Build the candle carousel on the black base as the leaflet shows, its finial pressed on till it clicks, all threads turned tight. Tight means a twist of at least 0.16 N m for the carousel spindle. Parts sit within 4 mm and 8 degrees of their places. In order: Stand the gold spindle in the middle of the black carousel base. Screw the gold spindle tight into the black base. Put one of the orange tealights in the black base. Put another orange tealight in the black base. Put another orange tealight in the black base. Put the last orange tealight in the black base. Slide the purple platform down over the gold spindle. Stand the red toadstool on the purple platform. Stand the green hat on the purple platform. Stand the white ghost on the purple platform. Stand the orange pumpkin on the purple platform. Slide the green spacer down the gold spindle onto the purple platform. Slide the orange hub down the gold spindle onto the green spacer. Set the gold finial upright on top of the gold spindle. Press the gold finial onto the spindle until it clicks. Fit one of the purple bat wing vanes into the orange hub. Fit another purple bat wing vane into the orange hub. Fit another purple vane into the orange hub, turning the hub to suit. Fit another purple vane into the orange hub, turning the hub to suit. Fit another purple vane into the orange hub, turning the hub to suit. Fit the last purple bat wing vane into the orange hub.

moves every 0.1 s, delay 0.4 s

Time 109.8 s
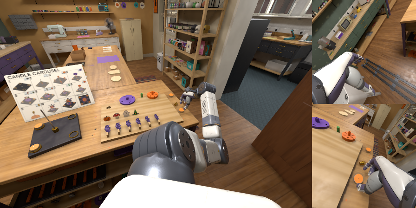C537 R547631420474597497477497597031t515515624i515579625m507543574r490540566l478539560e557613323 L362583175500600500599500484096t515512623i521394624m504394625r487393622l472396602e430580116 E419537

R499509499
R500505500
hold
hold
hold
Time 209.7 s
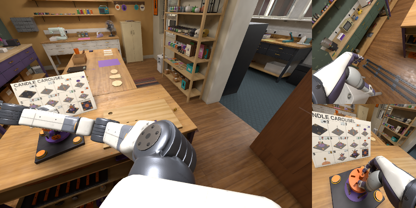C537 R358615370464592517525492596017t515524625i515570626m507544571r490541563l478540556e449598337 L362583175500600500599500484096t515512623i521394624m504394625r487393622l472396602e430580116 E419537

R549507519501494497500m500500502l500500501
R558512523501492496500
R563513525501490496500
R564513525501489496500e575496534
R564513525501489495500e579485533
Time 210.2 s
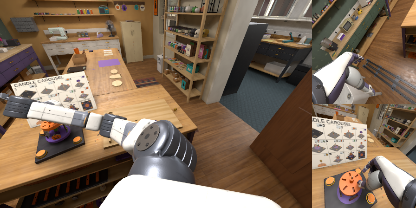C537 R371611374464592516521491597017t515525625i515569625m507544573r490540566l479539559e460600346 L362583175500600500599500484096t515512623i521394624m504394625r487393622l472396602e430580116 E419537

R558511522501490495500e574472529
R549510519501491495500e564466522
R541508515501491496500e553473512
R539509514501491496500e548495499
R542510516501491496500e546520484
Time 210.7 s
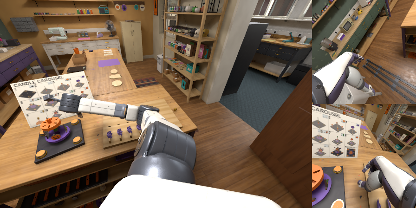C537 R403617386469594513503488599016t515525625i515569625m507544574r490540566l478539560e498596363 L362583175500600500599500484096t515512623i521394624m504394625r487393622l472396602e430580116 E419537

R548511519501491496500e548527476
R554512522501491496500
R560512524502489495500
R563512525502488495500
R564513525503488494500e551502469
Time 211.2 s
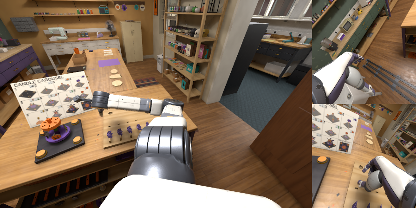C537 R425622394473596509485486598016t515525625i515569625m507544574r490540566l478539560e524596360 L362583175500600500599500484096t515512623i521394624m504394625r487393622l472396602e430580116 E419537

R565514525503488494500e547495471
R563513525502488495500e540494472
R563513525502488495500e529503471
R563513525502488495500e519510471
R563513524502487494500e513510476
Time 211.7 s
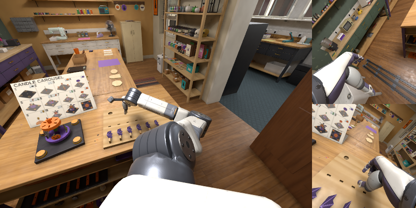C537 R457629406480598508464485592016t515525625i515569625m507544574r490540566l478539560e550599345 L362583175500600500599500484096t515512623i521394624m504394625r487393622l472396602e430580116 E419537

R562513524502487494500e510506482
R563514524502488495500e504508487
R563514524502488495500e502505493
R563514524502488495500
R563514524502489495500
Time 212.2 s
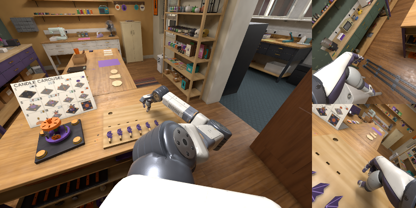C537 R489635419488599507444487582016t515525625i515569625m507544574r490540566l478539560e560602333 L362583175500600500599500484096t515512623i521394624m504394625r487393622l472396602e430580116 E419537

R560513523502491495500
R555511521502492496500
R545509517501494497500
R535507514501496498500
R521505508
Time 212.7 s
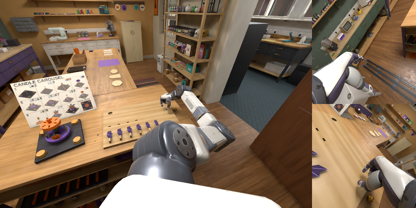C537 R522642431494599508428490569016t515525625i515569625m507544574r490540566l478539560e561600333 L362583175500600500599500484096t515512623i521394624m504394625r487393622l472396602e430580116 E419537

R509502503
hold
hold
hold
R500508501500500499500
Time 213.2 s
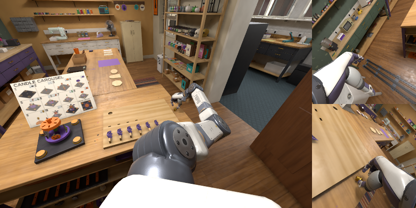C537 R537645437495599509424491564016t515525625i515569625m507544574r490540566l478539560e559598338 L362583175500600500599500484096t515512623i521394624m504394625r487393622l472396602e430580116 E419537

R500515501
R499518501500500499500
R499515501
R500512501
R500509501
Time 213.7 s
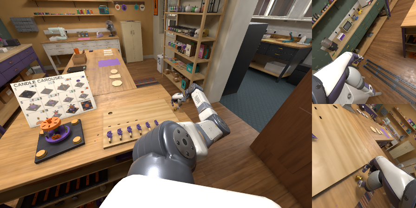C537 R537648437497600509424491564016t515525625i515569625m507544574r490540566l478539560e558598339 L362583175500600500599500484096t515512623i521394624m504394625r487393622l472396602e430580116 E419537

R500506500
hold
hold
hold
Rt500506500i500496500
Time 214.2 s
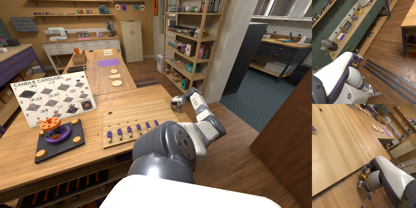C537 R537654438497600509424492564016t515525625i515569625m507544574r490540566l478539560e556600339 L362583175500600500599500484096t515512623i521394624m504394625r487393622l472396602e430580116 E419537

hold
Rt500506500i500495500
Rt500506500i500495500
Rt500505500i500495500
Rt500506499i500495500
Rt500502499i500498499
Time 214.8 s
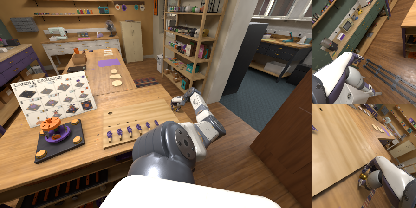C537 R537654437497600509424492564009t515530625i515565625m507544574r490540566l478539560e556600339 L362583175500600500599500484096t515512623i521394624m504394625r487393622l472396602e430580116 E419537

Rt501508497i501493497m500500499r500500499l501500499
Rt501514495i502486495m500500497r500500497l501500497
Rt502518494i503484495
R500497500i503484495m500500497r500500497l501500497
R500493500m500500497r500500497l501501497
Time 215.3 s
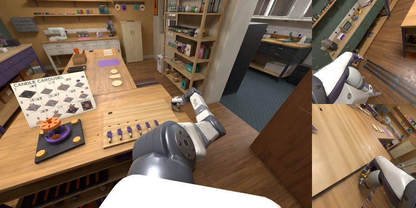C537 R537654437497600509424492564004t515534625i515562625m507544574r490540566l478539559e556600339 L362583175500600500599500484096t515512623i521394624m504394625r487393622l472396602e430580116 E419537

R500489500i502484494m500500497
R500486500m500500497r500500497l500500498
R500487500m500500497r500501497l500500498
hold
Rm500500497r500501497l500501498
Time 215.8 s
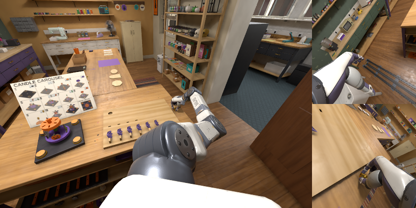C537 R537652437497600509424492564002t515535624i516561625m507544569r490540561l479540555e557600339 L362583175500600500599500484096t515512623i521394624m504394625r487393622l472396602e430580116 E419537

hold
hold
Rm500501498r500501499l500501499e497503501
Re491510501
Re485516501
Re481519502
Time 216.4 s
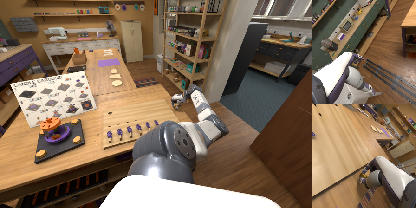C537 R537648437497600509424492564002t515535624i515561625m507544565r490541557l479541552e558598339 L362583175500600500599500484096t515512623i521394624m504394625r487393622l472396602e430580116 E419537

Re480517503
Re480515504
hold
hold
hold
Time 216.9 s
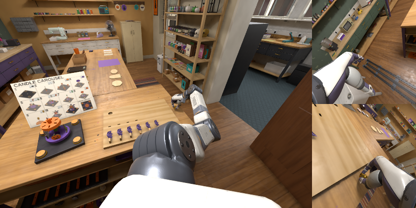C537 R537649437497600509424492564003t515535624i515561625m507545563r490542556l478541551e550606340 L362583175500600500599500484096t515512623i521394624m504394625r487393622l472396602e430580116 E419537

R490488496
R479476492e500508493
R466466487501499499500e499511490
R457463483502499498500
R449462480504499497500
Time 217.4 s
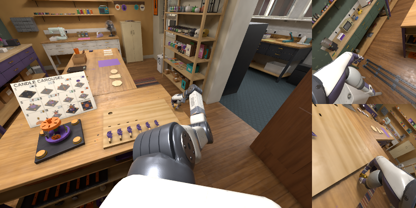C537 R536647437497600509424492564003t515535624i515561625m507545563r490542556l478541551e547608340 L362583175500600500599500484096t515512623i521394624m504394625r487393622l472396602e430580116 E419537

R445465478505500497500
R442468477507499496500
R441472477509499495500
R439474476511498494500
R439474476512498492500
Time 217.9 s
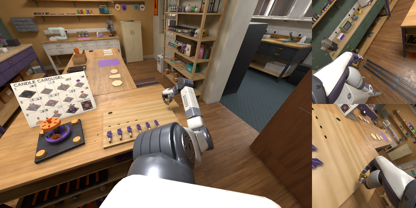C537 R514629429501599515423491563003t515535624i515561625m507545563r490542556l478541551e547613335 L362583175500600500599500484096t515512623i521394624m504394625r487393622l472396602e430580116 E419537

R439473475514498491500
R439473475515498491500
R440475475516497490500
R439476475517497490500
R438478475518497489500
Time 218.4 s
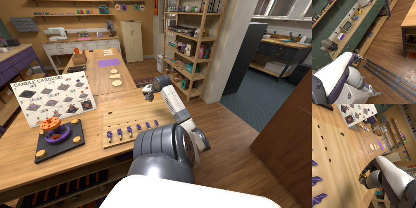C537 R483614417513593534420489559003t515535624i515561625m507545563r490542556l478541551e542615336 L362583175500600500599500484096t515512623i521394624m504394625r487393622l472396602e430580116 E419537

R439481475518497489500
R440486476518497489500
R443492477517498490500
R447498479516498490500e455476526
R450503480515498490500e448501508
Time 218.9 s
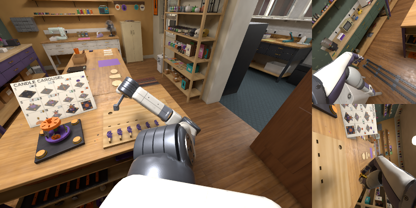C537 R453602405527574561415488552003t515535624i515561625m507545563r490542556l478541551e532606351 L362583175500600500599500484096t515512623i521394624m504394625r487393622l472396602e430580116 E419537

R450506480515498491500e443526490
R444510477516497490500e438533480
R438512474517497489500e437527478
R434511473517497489500
R435509474515497491500
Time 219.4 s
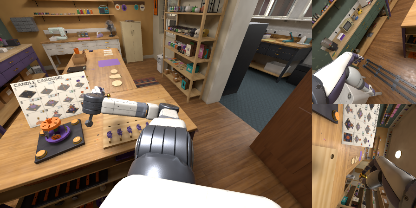C537 R426600396536548580412489546003t515535624i516561625m507545563r490542556l478541551e507602360 L362583175500600500599500484096t515512623i521394624m504394625r487393622l472396602e430580116 E419537

R435507474514497492500
R436506474512497493500
R436505475510498494500
R437505476508498495500
R440506478505498497500
